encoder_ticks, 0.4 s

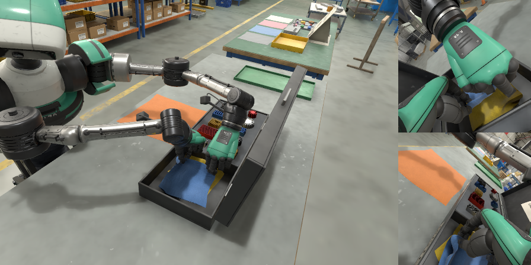R joints 113 -13 -90 39 126 -71 -57, 555 214 54, -1 2 -100, -24 97 2, 0, tips 14 36 124, 22 49 125, 7 49 125, -10 43 56, -22 42 51. L joints 107 45 -81 62 117 -79 -60, 651 237 55, 0 1 -100, -24 97 1, 0, tips 15 -36 125, 23 -52 126, 7 -49 125, -11 -43 56, -22 -42 51. Torso joints 120. Base. Camera 934 -227 588, -48 64 -60, 76 65 8
3332,1901,1021,2491,3477,1244,1405,0,14,36,124,22,49,125,7,49,125,-10,43,56,-22,42,51,3271,2561,1131,2759,3378,1145,1368,0,15,-36,125,23,-52,126,7,-49,125,-11,-43,56,-22,-42,51,120,0,0,2048

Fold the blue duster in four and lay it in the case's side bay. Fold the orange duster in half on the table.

3318,1895,1020,2485,3470,1252,1399,10,15,31,124,23,63,126,7,64,126,-10,41,64,-21,40,58,3257,2566,1132,2766,3375,1156,1363,10,15,-31,124,24,-63,126,6,-64,125,-9,-40,64,-21,-40,58,120,0,0,2048
